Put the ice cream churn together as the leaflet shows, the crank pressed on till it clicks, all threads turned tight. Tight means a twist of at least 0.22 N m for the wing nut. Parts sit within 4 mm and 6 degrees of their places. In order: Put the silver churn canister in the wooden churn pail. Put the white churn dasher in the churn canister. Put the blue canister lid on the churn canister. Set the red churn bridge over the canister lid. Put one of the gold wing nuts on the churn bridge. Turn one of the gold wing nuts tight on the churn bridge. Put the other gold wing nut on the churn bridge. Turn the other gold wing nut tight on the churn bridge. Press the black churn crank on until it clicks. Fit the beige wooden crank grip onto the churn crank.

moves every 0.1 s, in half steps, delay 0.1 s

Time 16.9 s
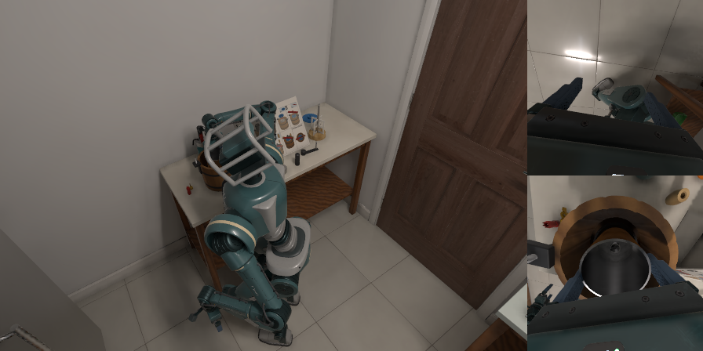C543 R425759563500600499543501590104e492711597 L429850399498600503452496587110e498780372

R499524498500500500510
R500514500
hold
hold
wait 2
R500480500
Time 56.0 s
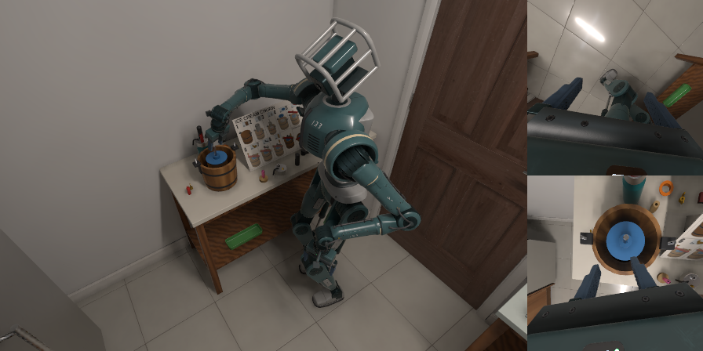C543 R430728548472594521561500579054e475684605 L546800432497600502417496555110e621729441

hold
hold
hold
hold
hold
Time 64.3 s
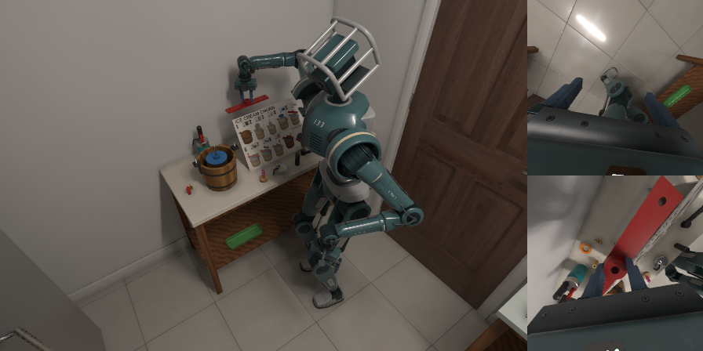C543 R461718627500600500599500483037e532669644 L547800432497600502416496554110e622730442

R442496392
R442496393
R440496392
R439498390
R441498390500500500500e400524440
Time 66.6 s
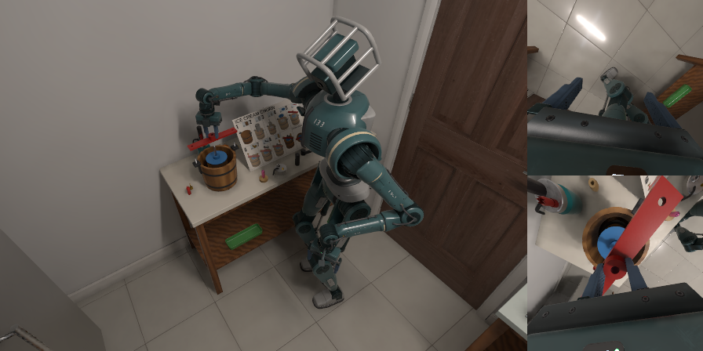C543 R426726563500600500599500483037e480685612 L547800432497600502416496554110e622729442

R503540497
R501538497
R500536500
R500530500
R502526499
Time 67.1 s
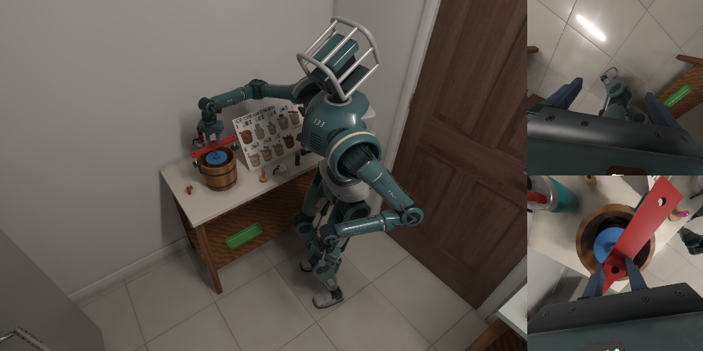C543 R426737562499600500599501484037e481689613 L547800432497600502416496554110e622729442

R502524499
R500520500
R500516500
R500508500
hold
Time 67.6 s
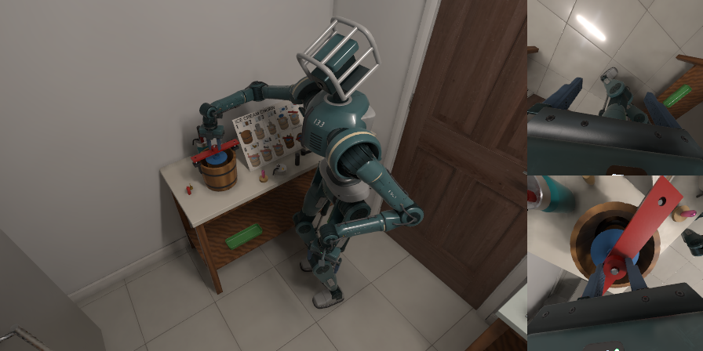C543 R426743562499600500599501484037e482691613 L547800432497600502416496554110e622729442

hold
R500506500
R499516498
R499520498
R500518500500500500519
R500510500
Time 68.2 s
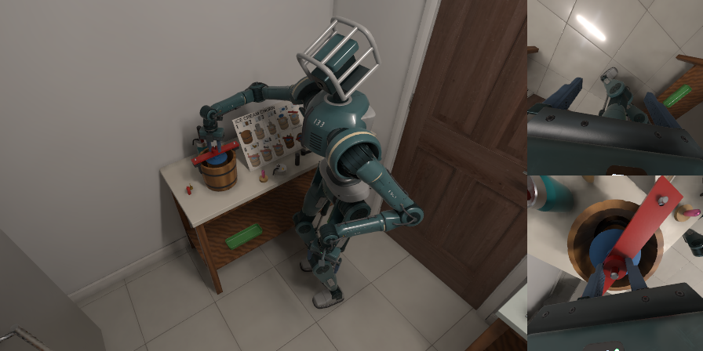C543 R426746562499600500599500484037e482693612 L547800432497600502416496554110e622729442

hold
hold
hold
hold
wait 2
Re496488501
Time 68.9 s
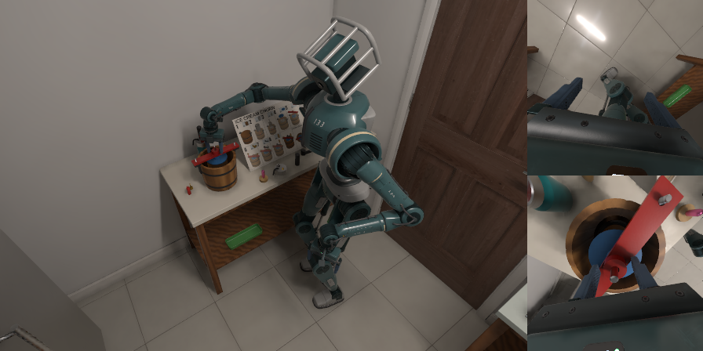C543 R426747562499600500599501484056e482693612 L547800432497600502416496554110e622729442

Re495476504
Re496468506
Re496462506
R500500500e494464502
Re493466498
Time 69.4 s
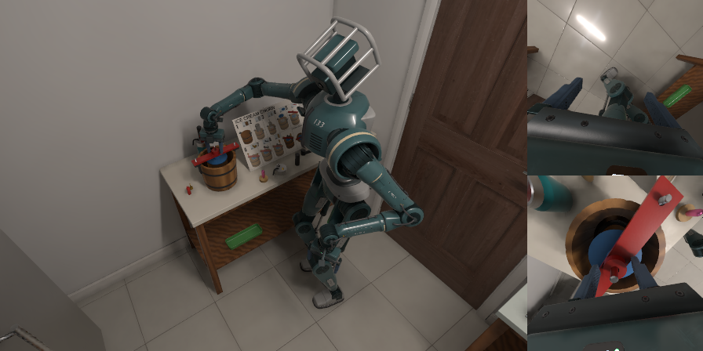C543 R426747562499600500599501484056e481684613 L547800432497600502416496554110e622730442

Re496466500
Re496462500
hold
hold
hold
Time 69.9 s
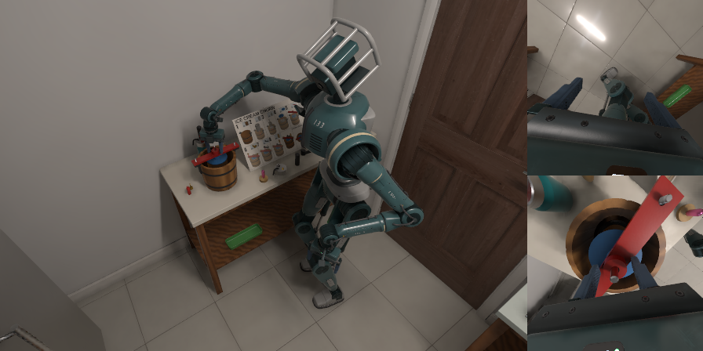C543 R426747562499600500599501484056e480678613 L547800432497600502416496554110e622730442

hold
R500476500e501484502
R501450504
R506432521500504500500
R511428547500508500500
R517440579500514500500
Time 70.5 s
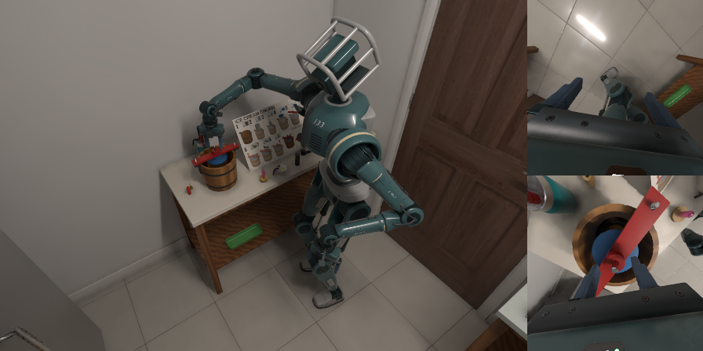C543 R427736565499600500598501482056e483672618 L547800432497600502416496554110e622730442

R521456601500518500500
R525466610499518498500
R527472610499518498500
R526478612500520500500
R526484612502518499500
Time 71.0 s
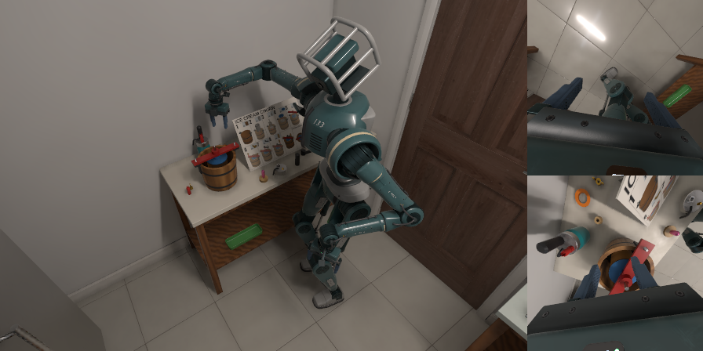C543 R433725593499600500594501466056e501672633 L547800432497600502416496554110e622730442

R525490617502518499500
R525496617500520500500
R526514614499520498500
R524534602501520497500
R516566577502520499500
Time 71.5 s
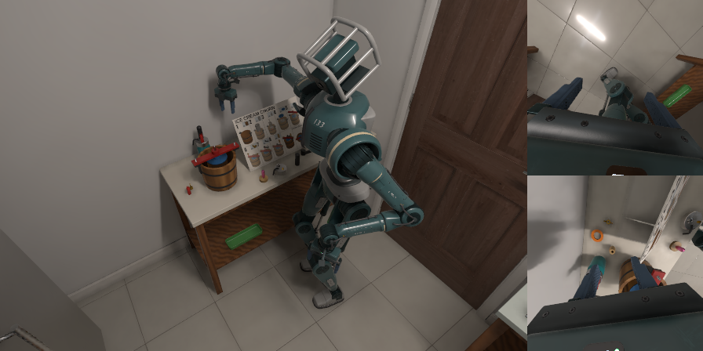C543 R440725625500600500586500449056e515674640 L548800432497600502416496554110e622730442

R510596550501518502500
R505612524500514500500
R499616509500512500500
R497618499500512500500
R499618498500512500500e463512486
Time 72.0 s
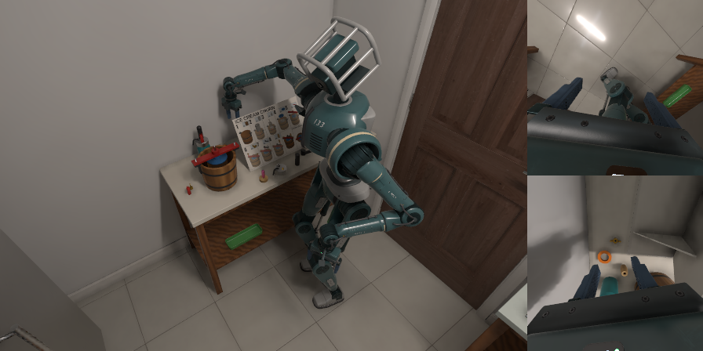C543 R443753635500600500577500437056e513677639 L547800432497600502416496554110e622730442

R498612501501510502500
R498602501501510502500
R500580500500508500500
R500554500
R500524500501502502500
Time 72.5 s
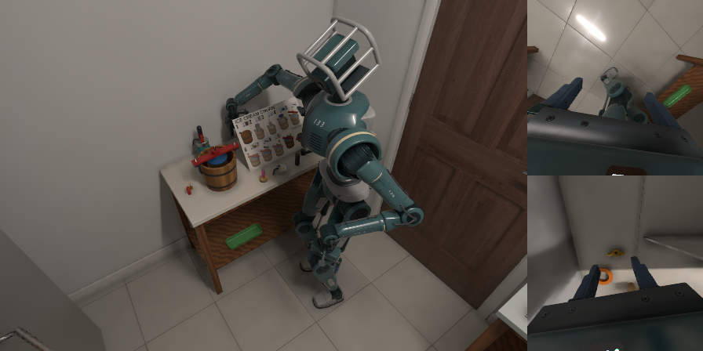C543 R443780635501600500571499430056e504682634 L547800432497600502416496554110e622729442

R500506500
R499500498
hold
hold
hold
R501518497
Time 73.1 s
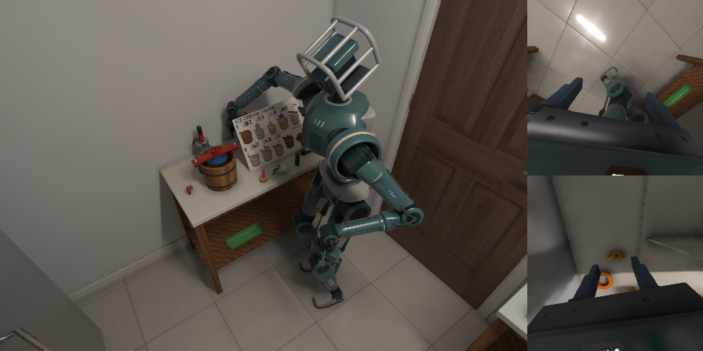C543 R443782634500600500571500429056e504683634 L547800432497600502416496554110e622729442

R502536495500498500500
R501546497
R500542500
R500534500
R500524500
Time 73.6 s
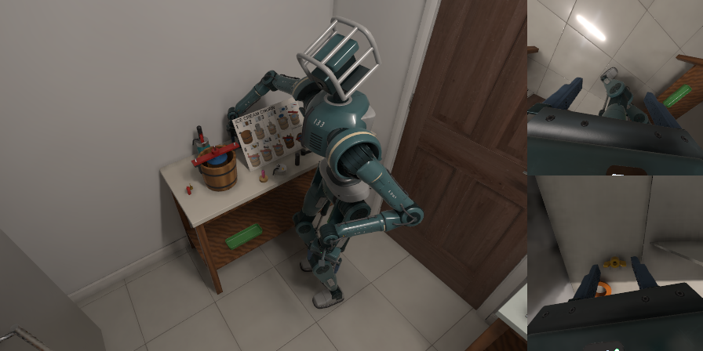C543 R443793634500600500572500430056e500688631 L547800432497600502416496554110e622729442

R500514500
hold
hold
R500498500500500500460
R500498500500500500460
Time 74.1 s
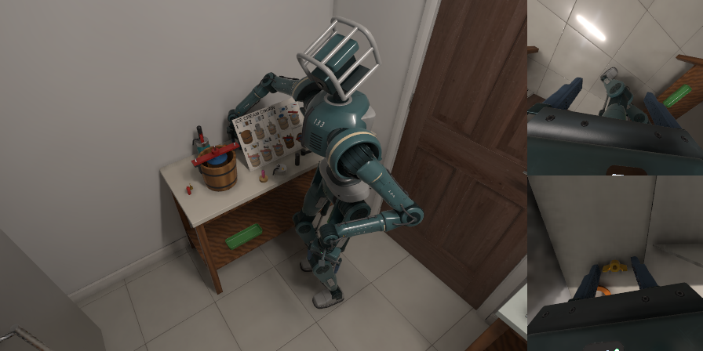C543 R443794634500600500571500430053e499689630 L547800432497600502416496554110e622729442

R500500500500500500460
R500500500500500500460
R500500500500500500490
R500500500500500500490
R500500500500500500490
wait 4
R500476500
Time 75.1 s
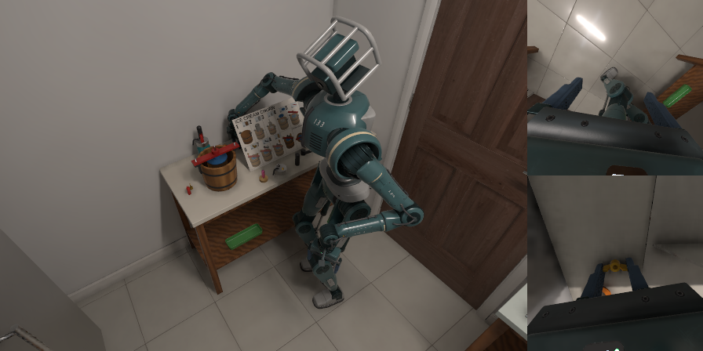C543 R443794634500600500571500430039e499689630 L547800432497600502416496554110e622729442

R500446500
R500414500500498500500
R502394499
R502380499499496498500
R502376499499496498500
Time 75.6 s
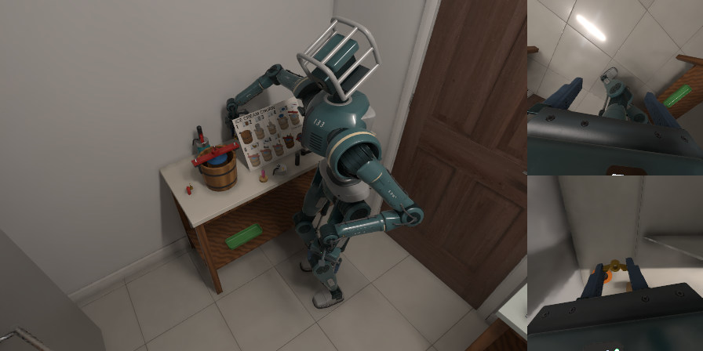C543 R443770634500600500573500432039e509679637 L548800432497600502416496554110e622729442

R502374499499496498500
R502374499499494498500
R501374497499494498500
R501376491500494500500
R505388468500492500500
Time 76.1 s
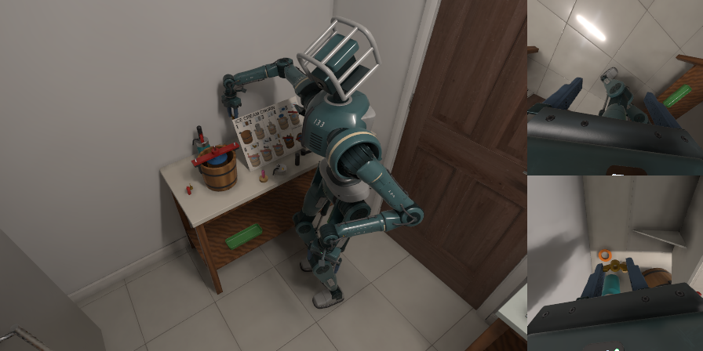C543 R443735633499600500576500435039e518674641 L547800432497600502416496554110e622729442

R507402440499492498500
R508438409501492497500
R510472385499492498500
R513492375499490498500
R513502375500490500500e461490483 Le500502500
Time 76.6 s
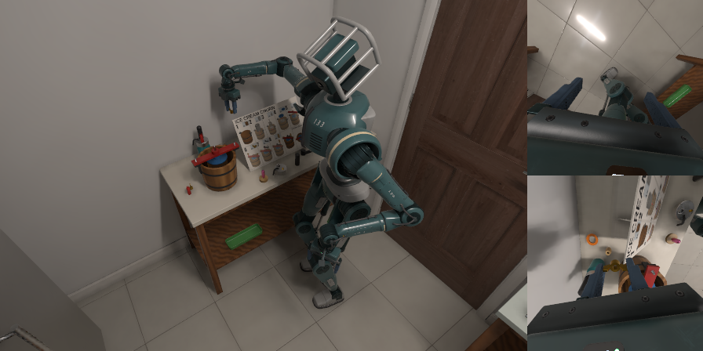C543 R445720607500600501581500442039e513673639 L547800432497600502416496554110e622729442

R513510375498492501500
R513518382498492501500
R511546404499492498500
R506564431499492498500
R505564462
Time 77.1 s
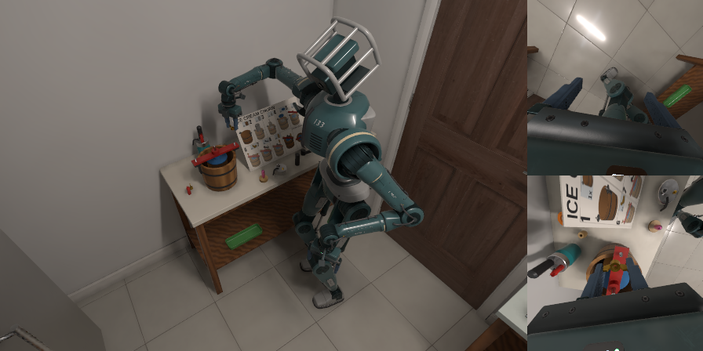C543 R448729579501600501586500448039e501672633 L547800432497600502416496554110e622730442

R502552489498498501500
R500530500
hold
hold
hold
R498512501
